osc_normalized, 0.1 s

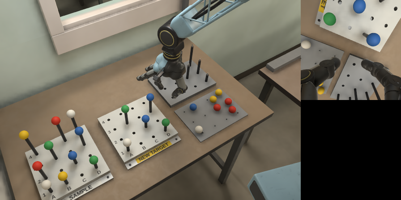R 623 336 963, 3 3 -100, 79 61 4, 44, tips 0 -34 176, 30 122 160, 0 33 178, -30 125 157. Base. Camera -72 576 1762, 63 -15 -76, -25 -97 -2

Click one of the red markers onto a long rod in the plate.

[-0.025, -0.142, -0.030, 0.003, -0.001, -0.007, 0.42, 0.000, 0.000, 0.000, 0.000, 0.000, 0.000, 0.000, 0.000, 0.000, 0.000, 0.000, 0.000, 0.000, 0.000, 0.000]
